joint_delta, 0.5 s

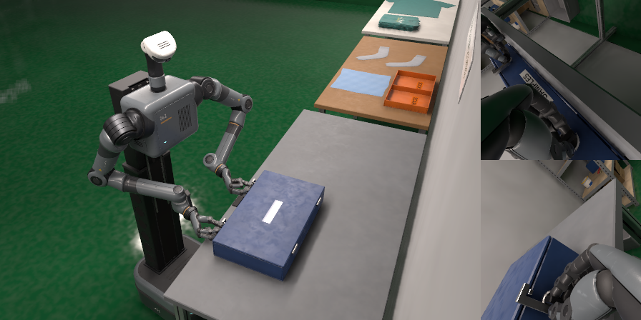R joints -36 13 -32 121 97 34 2, 424 -121 44, 89 45 -7, 42 -87 -25, 7, tips 16 33 124, 24 54 124, 6 58 125, -13 42 57. L joints 11 59 -88 114 -74 -70 24, 375 156 47, 89 45 -8, -42 87 24, 7, tips 17 -34 123, 25 -59 125, 6 -55 124, -13 -42 57. Torso joints 744. Base. Camera 1210 -1000 1237, -49 64 -59, 81 59 -2

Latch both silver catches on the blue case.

R503499501498505498494514t502496500i501514501m500506500r500499505 L500501502498506501501513t500505500i501493499m500489500r500502506 B500500500
